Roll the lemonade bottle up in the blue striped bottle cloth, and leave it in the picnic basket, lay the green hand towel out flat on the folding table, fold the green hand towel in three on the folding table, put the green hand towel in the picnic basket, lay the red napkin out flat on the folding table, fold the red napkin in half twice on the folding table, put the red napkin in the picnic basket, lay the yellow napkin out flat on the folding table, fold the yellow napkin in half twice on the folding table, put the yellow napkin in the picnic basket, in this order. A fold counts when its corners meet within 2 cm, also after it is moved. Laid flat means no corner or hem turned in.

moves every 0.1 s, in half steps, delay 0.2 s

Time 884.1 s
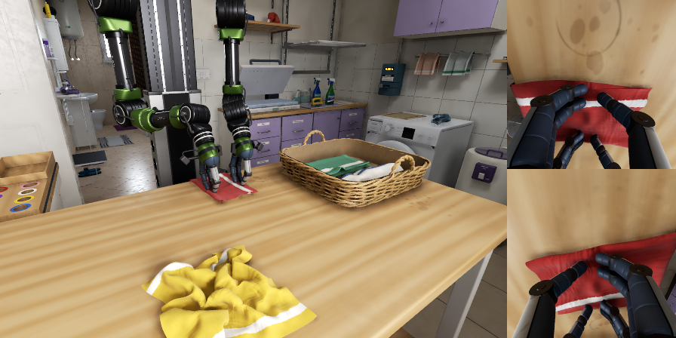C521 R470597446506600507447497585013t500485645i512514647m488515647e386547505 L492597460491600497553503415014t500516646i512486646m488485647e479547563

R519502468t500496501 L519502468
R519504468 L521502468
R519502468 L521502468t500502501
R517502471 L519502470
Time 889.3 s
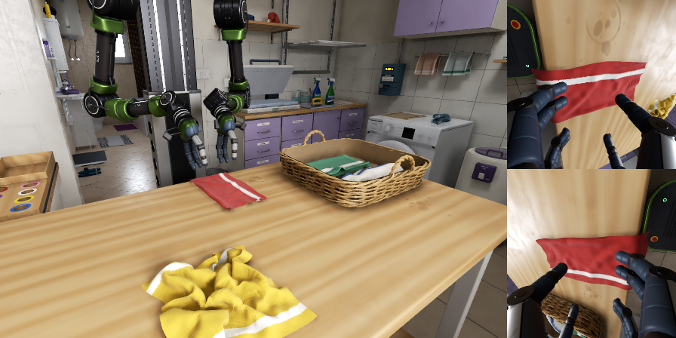C521 R458580460533591473452541578069t500456646i512542647m488542647e350539518 L480580474511591459548459422069t500544646i512457647m488458647e487542594

R459520559473500482500 L459520558473502484500
R461526557473500482500 L461526557473500484500
R465530557473498482500 L460532555473500484500
R471526545477498484500 L469528546478500487500
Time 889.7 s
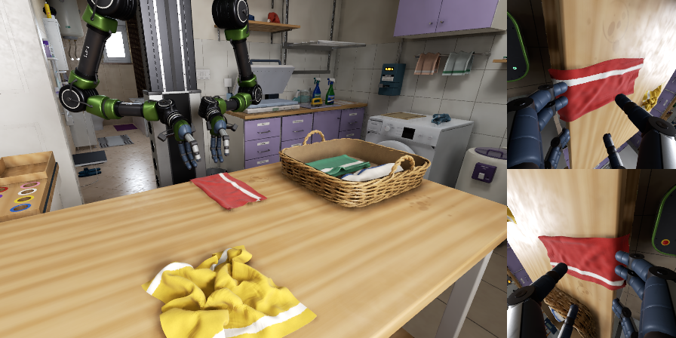C521 R451583469540583461456555571069t500456646i512542647m488542647e336532507 L474582483518583447544445429069t500544646i512457647m488458647e500537599

R483516529 L481518530485500492500
L490508514
R497502507
hold
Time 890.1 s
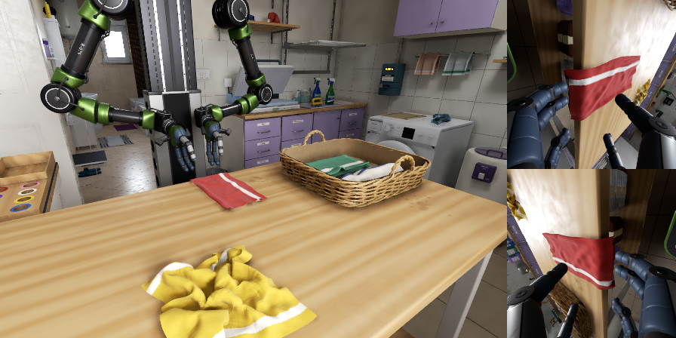C521 R446587477547573451461567563069t500456646i512543647m488542647e336530487 L469586491524573436539433437069t500544646i512457647m488458647e512537592

hold
hold
hold
hold
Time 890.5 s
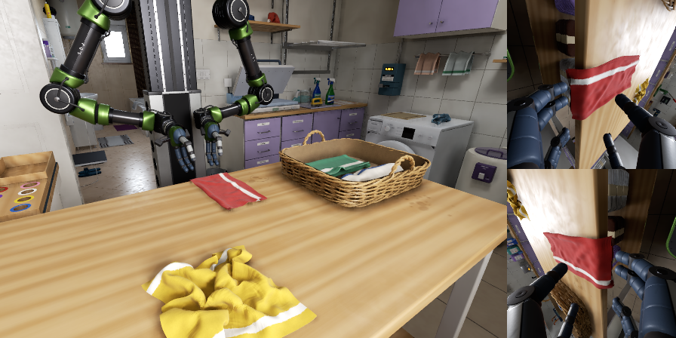C521 R446587477548572450461568562069t500456646i512543647m488542647e337530485 L468587491524572436539432438069t500544646i512457647m488458647e512537591

R502500500 L502500500
hold
R500500500
L500500500
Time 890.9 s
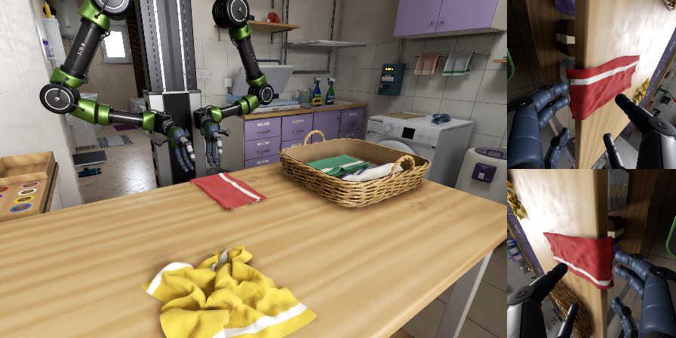C521 R446587477548573450461568562069t500456646i512542647m488542647e337531485 L468587491524573436539432438069t500544646i512457647m488458647e512537591

hold
hold
R500520500498500498500 L500520500
R500540498 L500540500498502498500
R500554498 L500554498
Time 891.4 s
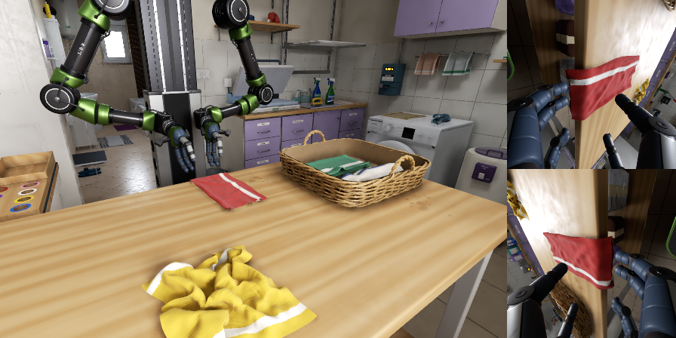C521 R446587477548573450461568562069t500456646i512542647m488542647e337531486 L468587491524573436539432438069t500544646i512457647m488458647e512537591

R499556496498500498500 L501556496498500498500
R501550496498500498500 L501552496498500498500
R503544493496500499500 L503544495496500499500
R505536493 L505536493
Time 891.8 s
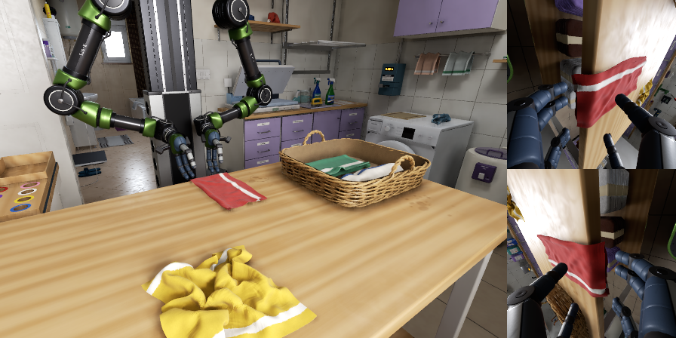C521 R446595476548571449462569561069t500456646i512542647m488542647e339532486 L468595490525572435538431439069t500544646i512457647m488458647e510538590

R507528491498500498500 L507528491498500498500
R508522488 L508522488
R508518485 L510518486
R509512482 L512512484
